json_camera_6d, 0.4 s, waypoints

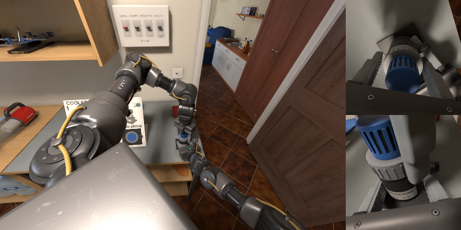R 64 167 770, -29 -32 90, 95 -20 23, 57. L 64 126 736, 0 74 67, 78 42 -46, 68. Base. Head 46 42. Camera 664, 0 -74 -67
{"right": {"position": [0.064, 0.167, 0.770], "rotation": [-0.110, -0.926, -0.362, 0.951, -0.203, 0.231], "gripper": 0.057}, "left": {"position": [0.064, 0.126, 0.736], "rotation": [0.625, -0.522, 0.580, 0.781, 0.421, -0.462], "gripper": 0.068}, "base": [0.000, 0.000, 0.000], "head": [0.796, 0.737]}

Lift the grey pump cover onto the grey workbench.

{"right": {"position": [0.064, 0.167, 0.770], "rotation": [-0.110, -0.927, -0.359, 0.951, -0.203, 0.232], "gripper": 0.047}, "left": {"position": [0.063, 0.126, 0.736], "rotation": [0.991, -0.088, 0.101, 0.134, 0.666, -0.734], "gripper": 0.068}, "base": [0.000, 0.000, -0.001], "head": [0.794, 0.737]}
